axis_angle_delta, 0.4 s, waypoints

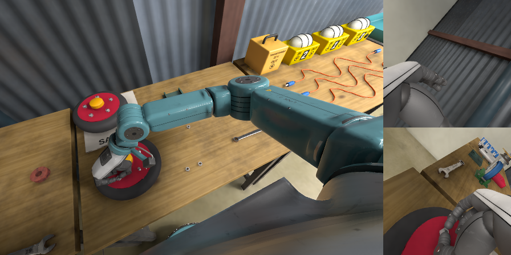R 373 100 54, 0 0 -100, -3 100 0, 1, tips 18 36 106, 20 60 107, 6 44 71. L 435 438 631, 100 -9 2, -8 -96 -26, 96, tips 15 12 123, 21 -106 124, 4 -106 125. Base. Head -25 54. Camera 135 -31 534, 53 -25 -81, -42 -91 0

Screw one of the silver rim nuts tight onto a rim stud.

right position: -0.1 -0.2 -0.1; rotation: -0.01 0.00 -1.00 46.9; gripper: 0.0; thumb: 0.2 2.0 -1.3; index: 0.3 -1.9 -1.2; middle: 0.0 0.0 -0.4
left position: -0.1 0.0 0.0
base: 0.0 0.0 0.0
